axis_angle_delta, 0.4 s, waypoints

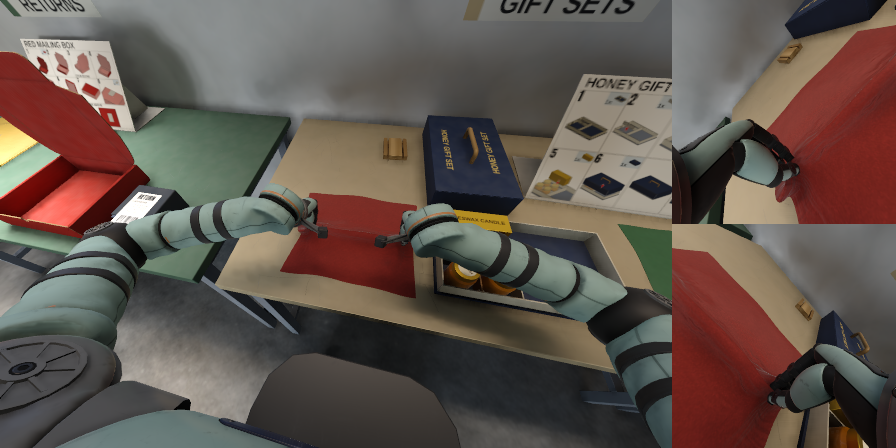R 478 -60 36, 0 0 -100, 100 3 0, 0, tips 12 29 105, 18 40 105, 3 39 104. L 472 172 37, -1 0 -100, -100 -3 1, 0, tips 15 -33 104, 17 -45 104, 3 -38 105. Base. Camera 165 19 510, 56 16 -82, 22 -97 -4

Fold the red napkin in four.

right position: -2.6 -0.3 7.5; rotation: -0.02 1.00 0.02 4.7; thumb: 0.3 2.3 -0.9; index: -0.2 -1.3 -0.6; middle: 0.0 -0.5 -0.3
left position: -2.6 0.2 7.5; rotation: 0.00 1.00 0.07 4.7; thumb: 0.0 -1.8 -0.8; index: 0.0 0.9 -0.4; middle: 0.1 0.6 -0.3
base: 0.0 0.0 0.0
